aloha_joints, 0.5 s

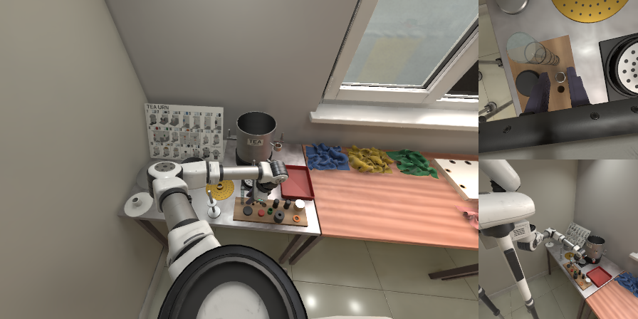R joints -35 77 109 116 117 102 -165, 625 -81 57, 8 40 -91, 98 -17 0, 26. Torso joints 673. Base. Camera 248 -6 743, 67 -5 -74, -8 -100 0
[-0.619, 1.351, 1.910, 2.026, 2.038, 1.783, -2.875, 0.23, 0.673, 0.000, 0.000, 0.000]

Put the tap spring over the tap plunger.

[-0.616, 1.335, 1.933, 2.005, 2.062, 1.763, -2.870, 0.23, 0.673, 0.000, 0.000, 0.000]
